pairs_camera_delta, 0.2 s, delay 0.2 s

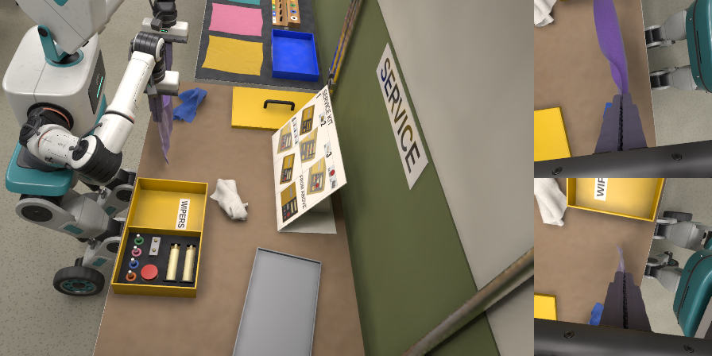R -316 -179 1224, -14 52 84, -99 -7 -12, 2. L -320 -335 1348, -13 73 67, -99 -7 -12, 2. Base. Camera 1131, 13 -63 -77

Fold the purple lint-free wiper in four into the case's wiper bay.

R: grip=-2 | L: grip=-1 | base forward=+0 left=+0 turn_left=+0.0
